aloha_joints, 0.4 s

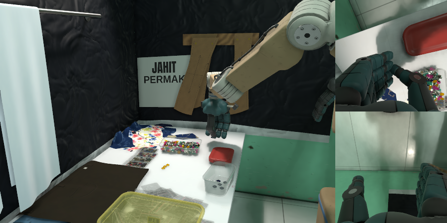R joints 69 -8 56 2 -109 -65, 669 15 180, 0 0 -100, 0 100 0, 156, tips 0 -96 181, 43 93 184, 14 93 184, -14 93 184, -43 93 184. L joints 45 44 49 -139 87 149, 624 553 64, 4 -2 -100, -96 28 -4, 0, tips 0 10 179, 43 -5 183, 14 -5 183, -14 -5 183, -43 -5 183. Torso joints 204. Camera -734 352 542, 92 30 -26, 31 -95 -2
[0.778, 0.774, 0.849, -2.430, 1.516, 2.600, 0.00, 0.000, 0.010, 0.179, 0.043, -0.005, 0.183, 0.014, -0.005, 0.183, -0.014, -0.005, 0.183, -0.043, -0.005, 0.183, 1.200, -0.137, 0.984, 0.035, -1.895, -1.133, 1.00, 0.000, -0.096, 0.181, 0.043, 0.093, 0.184, 0.014, 0.093, 0.184, -0.014, 0.093, 0.184, -0.043, 0.093, 0.184, 0.204]

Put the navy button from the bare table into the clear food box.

[0.806, 0.778, 0.841, -2.436, 1.540, 2.603, 0.00, 0.000, 0.000, 0.175, 0.043, 0.000, 0.181, 0.014, 0.000, 0.181, -0.014, 0.000, 0.181, -0.043, 0.000, 0.181, 1.200, -0.138, 0.985, 0.035, -1.895, -1.133, 1.00, 0.000, -0.096, 0.181, 0.043, 0.093, 0.184, 0.014, 0.093, 0.184, -0.014, 0.093, 0.184, -0.043, 0.093, 0.184, 0.204]
